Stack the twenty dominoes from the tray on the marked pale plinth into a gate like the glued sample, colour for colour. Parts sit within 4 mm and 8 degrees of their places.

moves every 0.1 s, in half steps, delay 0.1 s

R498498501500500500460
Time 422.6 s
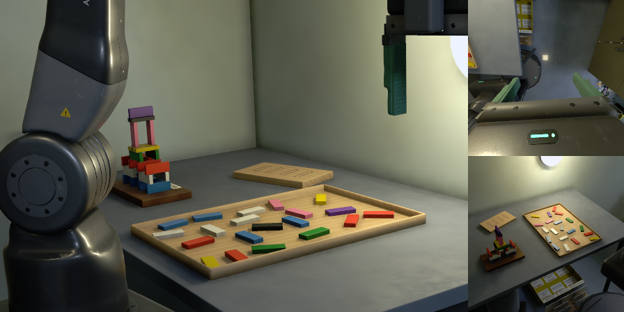C513 R551542439500600500563500422110e469454469

R495500511498500501460
R492504524498500504460
R488510551496500505460
R482516581494502506500
R475520603496502508500
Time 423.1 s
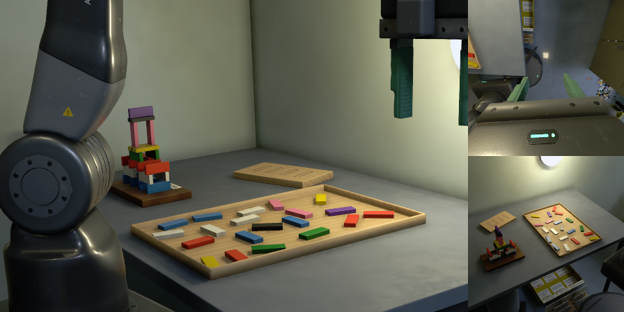C513 R549544447497600498563500422070e468453471

R473526616496502508500
R473528619
R474530620498502501500
R473532619499502503500
R474534620
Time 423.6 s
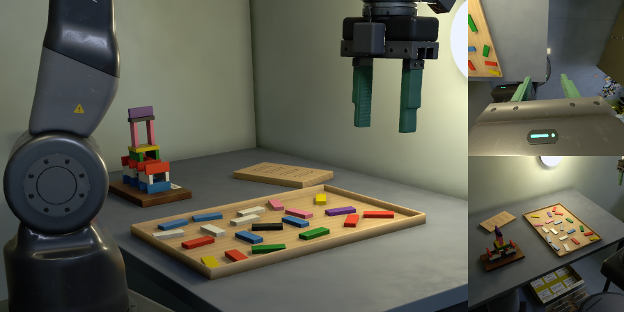C513 R542552479492599494561500421060e464453477

R474536620499502503500
R473538619499502503500
R473540619499502506500
R473542616496502508500
R475544615493502512500
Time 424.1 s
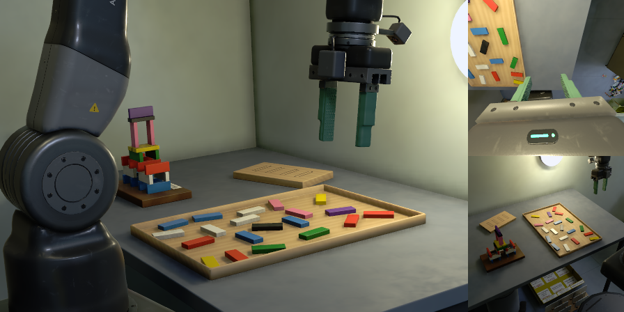C513 R534562511488599491560500420060e467454487

R475546615491502515500
R475550615489502519500
R474554613485502524500
R475558608481502529500
R476562602479502533500
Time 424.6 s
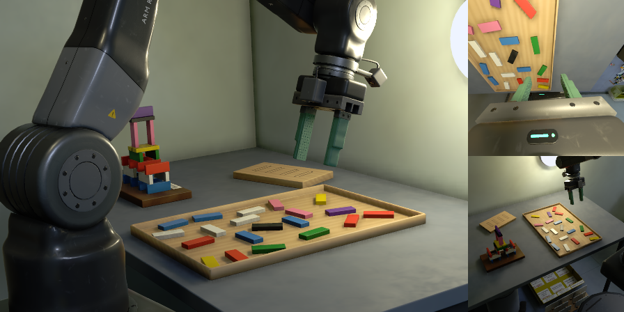C513 R527576542471593478559500419060e480464510

R478566594477502537500
R480570583477502537500
R483568562479502530500
R488560539485502522500
R493542519493500512500
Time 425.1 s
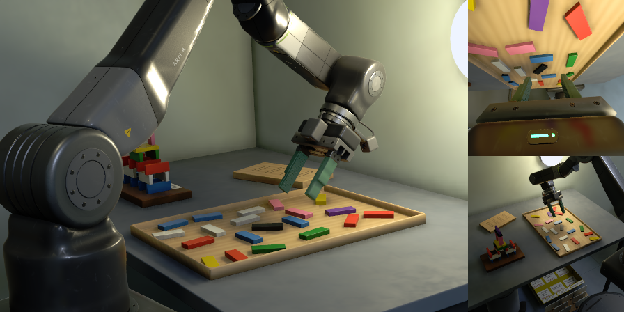C513 R522594564445573460558499418060e496491539

R499524506
R500508500
hold
hold
R499500498
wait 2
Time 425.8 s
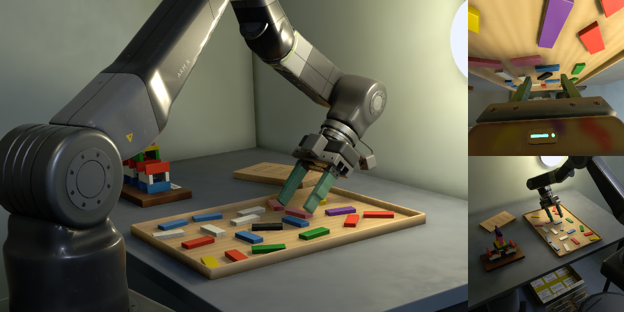C513 R521599566443571459558500418060e499499544

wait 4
R501498497
R499496496
hold
R499498498
hold
hold
R499500496
R501502494499502503500
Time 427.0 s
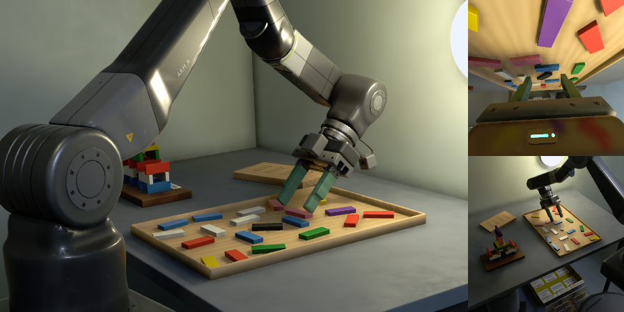C513 R521599566443571459558500418060e499498544

R501506494
R501512494
R499516496
R499518498
R499516498
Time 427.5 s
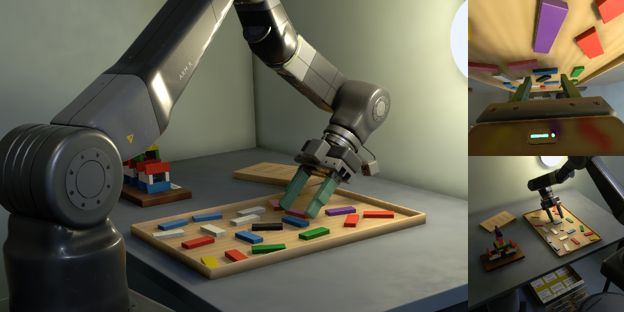C513 R522602565441570459557500418060e500500544

R499510498
hold
R499500498
hold
hold
R499498498500500500486
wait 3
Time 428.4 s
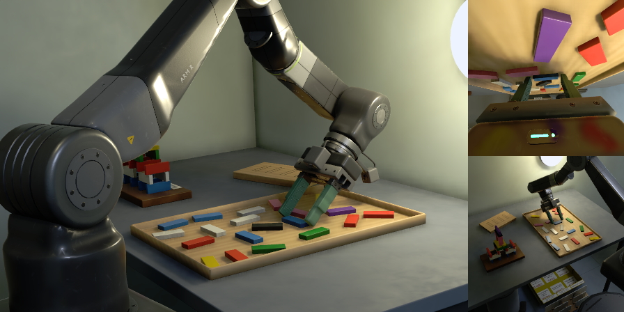C513 R522604565441570459557500418060e501502545

hold
hold
hold
R499492498502500499493
R499480498502500499504
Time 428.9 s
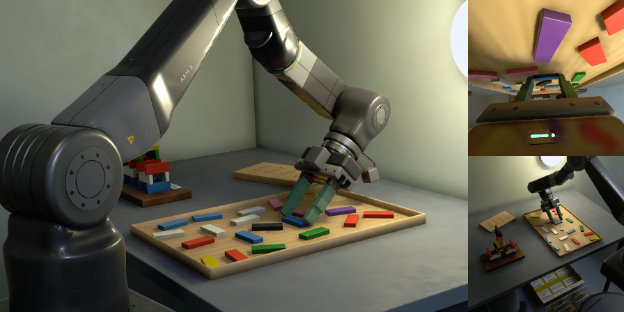C513 R522604565441570459557500418051e501502545

R497470509507496503500
R497466528516492506500
R494468557534484511500
R492472587552476516500
R490478605562468517500
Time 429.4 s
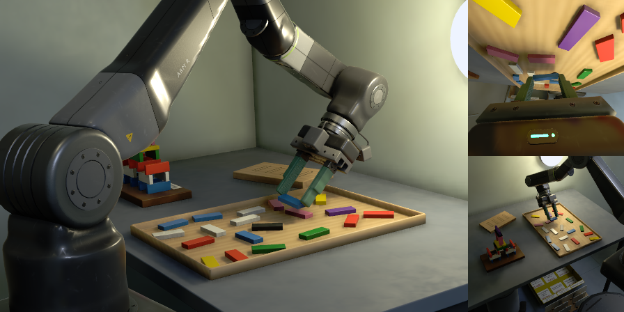C513 R521596574440573467564519426051e499498544

R487484611568466515500
R487488614570464511500
R490488615569464507500
R488490616570464501500
R490492615571464499500
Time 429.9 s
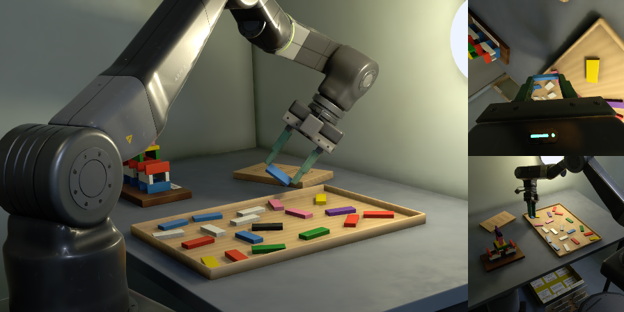C513 R518593602438578492576558470051e496502549

R488494613570464494500
R490498615570464490500
R490496615569464485500
R490498615567464482500
R490502612565466479500
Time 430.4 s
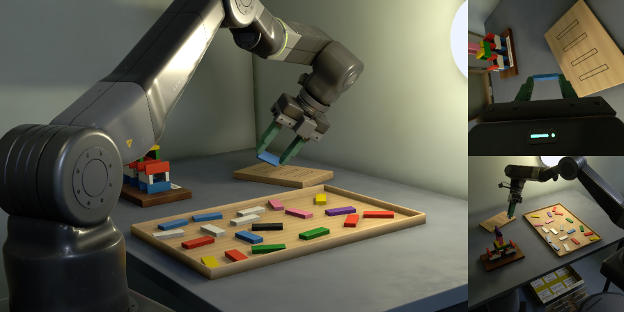C513 R514591637441577524577547543051e494509555

R490506608563468475500
R492508589554474476500
R493512569542480480500
R497514543526488485500
R499514517
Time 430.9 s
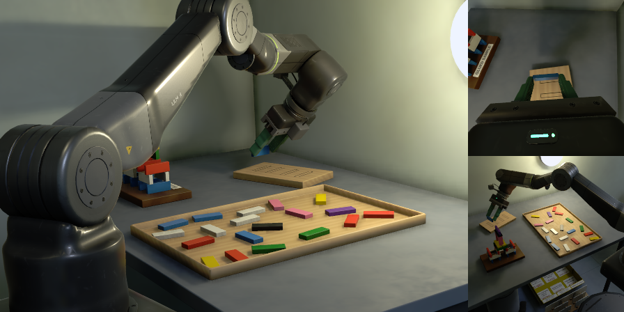C513 R511594662446571545567503575051e492520562

R499506503504500499500
hold
R499500496500500500500
hold
hold
hold
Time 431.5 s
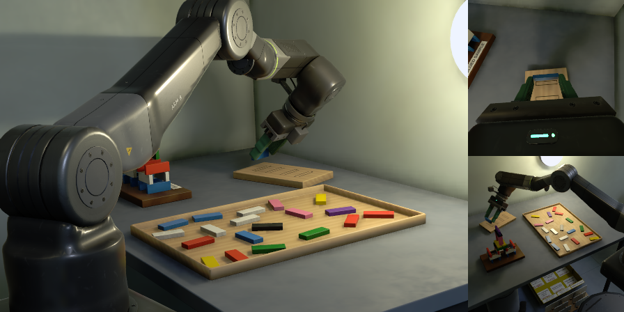C513 R511596663447570547566500575051e491522563

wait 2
R502498496
R503502493
R501508494
R499514496
R499516496
R501516497
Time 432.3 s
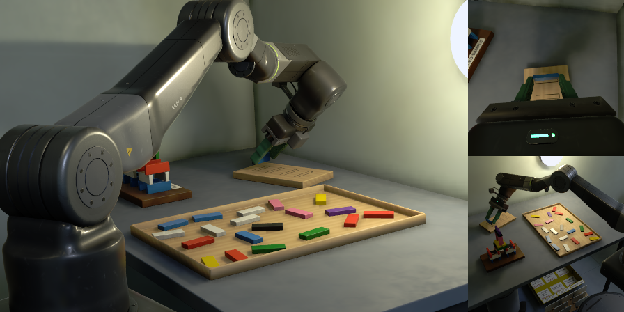C513 R512598663447570547566500575051e492523563

R501512497
R501508497
hold
hold
R499498498499500498510
R499498498499500498509
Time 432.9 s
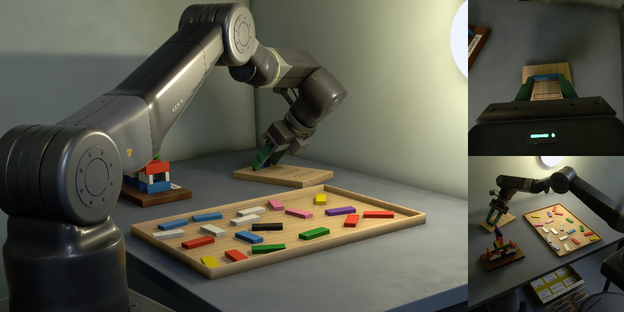C513 R512601662447570547566500575051e492524564

hold
hold
hold
hold
R501494497
R501480497
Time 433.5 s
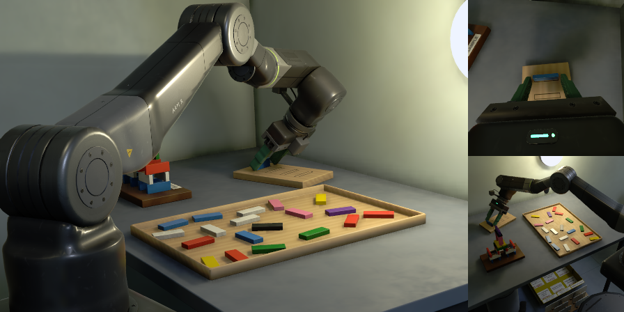C513 R512601663447571546566500575060e492524564

R500466493498502501500
R496462472490506507500
R492468445477512513500
R491478415462520518500
R490486391451526523500
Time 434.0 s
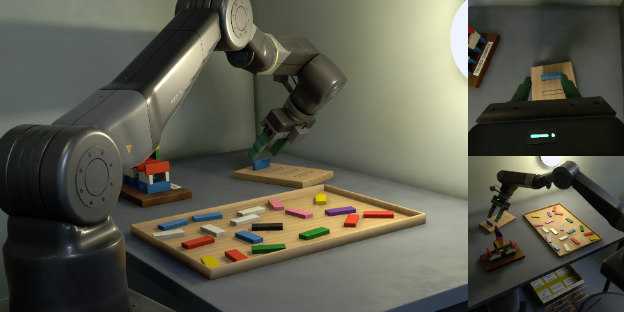C513 R511594657446572543570510571060e491516561

R488490381443530523500
R487494379441530520500
R487496379442530517500
R489498378441532515500
R488500376440532511500
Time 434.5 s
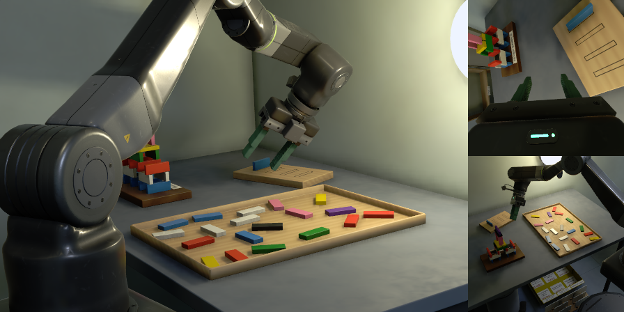C513 R508592626440578520579552533060e491500551

R486500377440530506500
R487502379438532505500
R487504379439532502500
R489504378438532498500
R487504379439532495500
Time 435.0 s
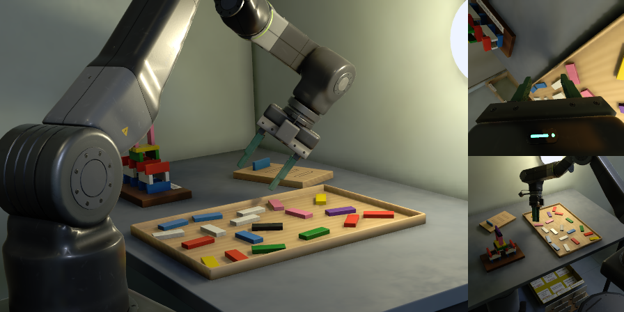C513 R505593593438578495577559475060e490490543

R487506379440530492500
R488508381440530489500
R489512385442528485500
R490516391446526483500
R492518412455520487500
